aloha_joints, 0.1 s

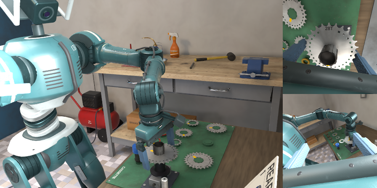R joints 13 43 53 128 -48 98 -13, 266 -289 389, 32 93 -19, 94 -34 -6, 110. L joints 86 0 -93 70 82 -93 -125, 489 -32 101, 4 16 -99, -25 -95 -16, 110. Torso joints 433. Base. Camera 792 -633 536, -47 82 -33, 88 48 -7
[1.501, 0.002, -1.628, 1.219, 1.433, -1.627, -2.181, 1.00, 0.222, 0.744, 0.922, 2.236, -0.836, 1.711, -0.219, 1.00, 0.433, 0.000, 0.000, 0.000]

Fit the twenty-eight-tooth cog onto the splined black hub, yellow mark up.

[1.502, -0.006, -1.635, 1.214, 1.427, -1.632, -2.177, 1.00, 0.222, 0.744, 0.921, 2.235, -0.836, 1.711, -0.219, 1.00, 0.433, 0.000, 0.000, 0.000]
